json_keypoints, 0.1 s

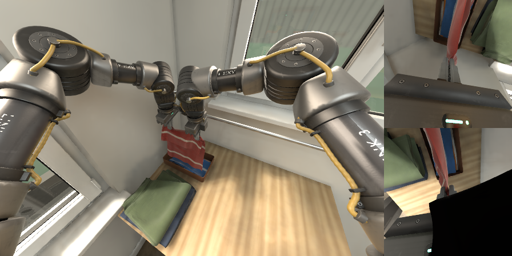R 578 0 337, 19 -9 -98, 88 -43 21, 8. L 647 143 337, 24 4 -97, -88 43 -21, 2. Base. Head 3 39. Camera 136 5 745, 78 4 -63, 5 -100 0
{"right": {"points": [554.6, 10.9, 454.5, 565.3, 6.1, 334.2, 590.0, -5.9, 340.2]}, "left": {"points": [617.4, 138.6, 452.8, 637.0, 147.6, 334.2, 656.6, 138.1, 338.8]}, "base": [0.0, 0.0, 0.000], "head": [0.051, 0.680]}

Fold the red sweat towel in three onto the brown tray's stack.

{"right": {"points": [554.4, 10.8, 454.3, 566.1, 5.5, 334.3, 588.8, -5.4, 339.8]}, "left": {"points": [617.6, 138.6, 453.6, 638.2, 147.2, 335.3, 655.8, 138.6, 339.4]}}
